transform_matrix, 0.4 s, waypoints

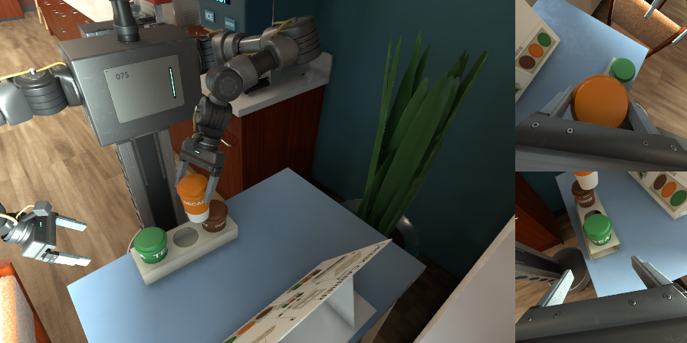R 397 -318 186, 11 66 -74, 99 -16 0, 105. L 452 -36 251, 18 -48 -86, -94 -34 0, 89. Base. Camera 1032 -263 819, -61 46 -64, 59 81 2
right matrix: 0.120 0.987 0.108 0.397 0.734 -0.161 0.660 -0.318 0.668 0.000 -0.744 0.186; gripper: 0.105
left matrix: 0.293 -0.939 0.178 0.452 -0.808 -0.343 -0.480 -0.036 0.512 -0.003 -0.859 0.251; gripper: 0.089
base: 0.000 0.000 0.000

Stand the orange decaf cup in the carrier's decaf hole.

left matrix: 0.248 -0.957 0.151 0.428 -0.819 -0.290 -0.495 -0.075 0.517 -0.001 -0.856 0.185; gripper: 0.087
